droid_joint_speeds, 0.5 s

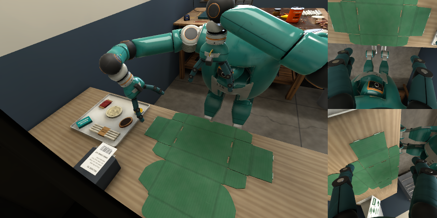R joints 79 79 -33 97 -64 102 54, 460 -272 138, -27 38 -88, -93 13 35, 126, tips 0 -75 146, 12 74 147, -12 74 147. L joints 127 30 -54 103 -75 110 15, 368 -55 246, 0 0 -100, 0 -100 0, 126, tips 0 75 145, 12 -74 147, -12 -74 147. Torso joints 352. Base. Camera 869 46 576, -63 -39 -67, -46 88 -8

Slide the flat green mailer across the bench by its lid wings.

[0.60, -0.21, -0.67, -0.09, -0.12, -0.11, -0.03, 0.00, 0.000, 0.000, 0.000, 0.000, 0.000, 0.000, 0.000, 0.000, 0.000, -0.01, 0.00, 0.00, 0.00, 0.00, 0.00, 0.00, 0.00, 0.000, 0.000, 0.000, 0.000, 0.000, 0.000, 0.000, 0.000, 0.000, 0.003, 0.000, 0.000, 0.000]
